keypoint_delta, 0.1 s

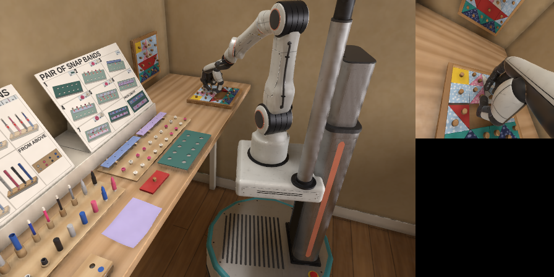R 19 604 1399, -4 100 3, -69 -5 72, 5, tips 24 48 155, 25 86 157, 9 62 102, -14 57 91, -30 55 82. Base. Camera 640, 0 54 84, 100 0 0

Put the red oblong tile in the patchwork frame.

R484486482496500502504501497t501500500i500500500m499500503r500500502l500500501 B500500500
